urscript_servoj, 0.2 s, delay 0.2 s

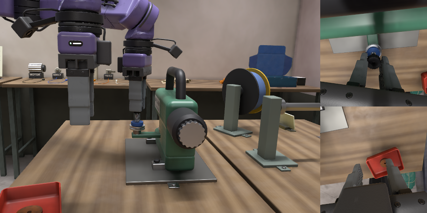R joints 143 56 30 132 -56 -76 101, 379 -237 165, 0 0 -100, -37 -93 0, 48. L joints 87 -4 86 55 -58 -103 -127, 550 -79 137, 0 0 -100, -62 -78 0, 25. Torso joints 775. Base. Camera 273 -668 262, 49 85 -19, 87 -49 3
servoj([2.4993, 0.9819, 0.5228, 2.3094, -0.9729, -1.3208, 1.7673]) # right
rq_move(125) # right
servoj([1.5197, -0.0770, 1.5014, 0.9635, -1.0107, -1.7989, -2.2079]) # left
rq_move(186) # left
set_torso([0.775])
set_base([0.000, 0.000, 0.0000])

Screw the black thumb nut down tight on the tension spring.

servoj([2.5042, 0.9836, 0.5233, 2.3083, -0.9656, -1.3262, 1.7651]) # right
servoj([1.5894, -0.0807, 1.4006, 0.9713, -0.9305, -1.7309, -1.5688]) # left
rq_move(159) # left
set_torso([0.773])
